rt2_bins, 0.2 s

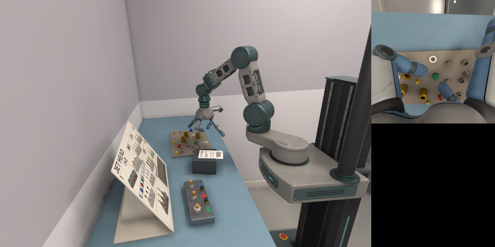R 376 -361 76, 0 1 -100, 69 72 0, 33, tips 0 -26 128, 124 0 139, 0 26 128, -124 0 138. Base. Camera 521 764 568, -2 -94 -35, -100 5 -6

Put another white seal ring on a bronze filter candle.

0 128 128 121 125 127 125 203 128 128 128 128 128 128 128 128 128 128 128 128 128 128 128
